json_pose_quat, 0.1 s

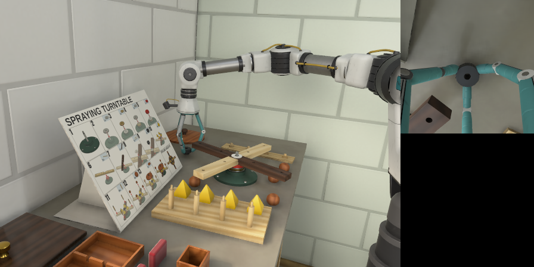R 662 -348 830, 0 0 -100, -30 -95 0, 31, tips 0 -22 199, 19 11 199, -19 10 199. Base. Camera 425 806 1270, 15 -94 -30, -98 -18 5
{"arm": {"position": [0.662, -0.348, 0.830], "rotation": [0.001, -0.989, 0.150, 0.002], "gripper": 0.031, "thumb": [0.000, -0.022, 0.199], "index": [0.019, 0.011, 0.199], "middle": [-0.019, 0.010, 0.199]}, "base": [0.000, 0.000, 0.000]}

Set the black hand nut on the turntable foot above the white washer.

{"arm": {"position": [0.658, -0.346, 0.883], "gripper": 0.016, "thumb": [0.000, -0.007, 0.194], "index": [-0.001, -0.001, 0.192], "middle": [0.001, 0.000, 0.191]}}
